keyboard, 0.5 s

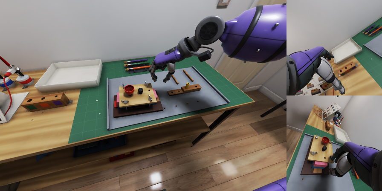R 74 281 352, -4 100 4, -96 -5 27, 26, tips 15 26 124, 24 67 125, 7 67 125, -10 40 66. L -433 92 201, 0 100 0, 24 0 -97, 96, tips 15 12 123, 21 -106 124, 4 -106 125, -13 -107 122. Base. Head -14 48. Camera 419, 0 74 67, 100 0 0

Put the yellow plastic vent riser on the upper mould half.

R> d111 f14 w36 j1 x2 thumb 0 -1 1 index 1 0 1 middle -1 -1 1
